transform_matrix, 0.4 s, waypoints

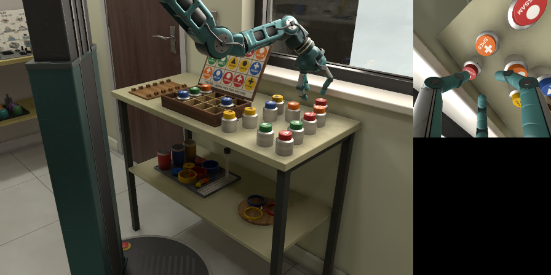R 612 251 91, 19 17 -97, -93 34 -12, 56, tips 0 -36 153, 31 18 152, -32 18 152. Base. Camera 233 -998 498, 1 91 -42, 100 -2 -1
matrix: -0.313 -0.931 0.188 0.612 -0.923 0.345 0.172 0.251 -0.225 -0.120 -0.967 0.091; gripper: 0.056; thumb: 0.000 -0.036 0.153; index: 0.031 0.018 0.152; middle: -0.032 0.018 0.152
base: 0.000 0.000 0.000

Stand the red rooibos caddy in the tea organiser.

matrix: -0.373 -0.905 0.205 0.638 -0.900 0.407 0.156 0.249 -0.225 -0.126 -0.966 0.075; index: 0.032 0.018 0.152; middle: -0.032 0.019 0.152
